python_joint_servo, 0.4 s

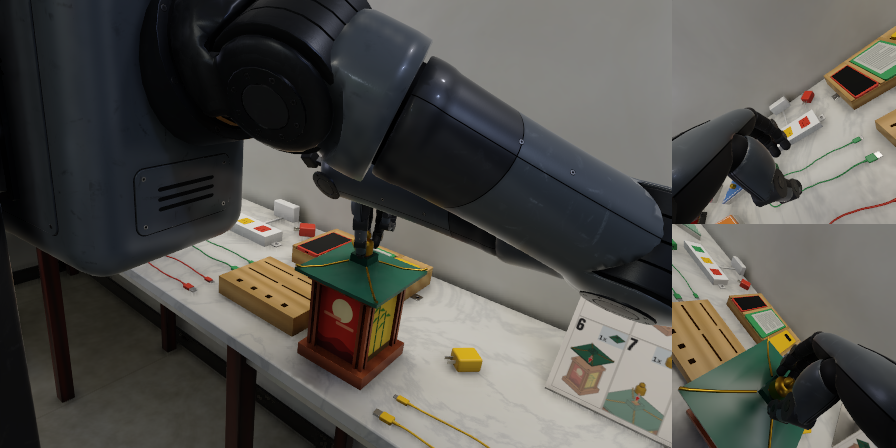R joints 30 66 -58 141 23 -74 69, 450 -112 223, -1 -1 -100, 97 22 -1, 34, tips 17 21 123, 26 72 125, 6 72 125, -13 42 61. L joints 32 97 -60 119 47 -34 60, 538 380 208, -1 0 -100, -100 0 1, 42, tips 16 -17 124, 26 -76 124, 6 -76 124, -13 -40 67. Torso joints 771. Base. Camera -208 -432 537, 81 47 -36, 53 -84 10
right.servo_j([0.529, 1.145, -1.019, 2.456, 0.400, -1.290, 1.204])
right.gripper.move(0.034)
right.move_thumb(0.017, 0.021, 0.123)
right.move_index(0.026, 0.072, 0.125)
right.move_middle(0.006, 0.072, 0.125)
right.move_ring(-0.013, 0.042, 0.061)
left.servo_j([0.553, 1.696, -1.050, 2.078, 0.815, -0.589, 1.043])
left.gripper.move(0.042)
left.move_thumb(0.016, -0.017, 0.124)
left.move_index(0.026, -0.076, 0.124)
left.move_middle(0.006, -0.076, 0.124)
left.move_ring(-0.013, -0.040, 0.067)
torso.move(0.771)
base.move(0.000, 0.000, 0.000)

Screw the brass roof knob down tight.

right.servo_j([0.716, 1.368, -1.050, 2.381, 1.106, -0.761, 0.221])
right.gripper.move(0.033)
right.move_thumb(0.017, 0.022, 0.123)
right.move_ring(-0.013, 0.041, 0.066)
left.servo_j([0.553, 1.695, -1.050, 2.078, 0.813, -0.591, 1.044])
left.move_middle(0.006, -0.077, 0.124)
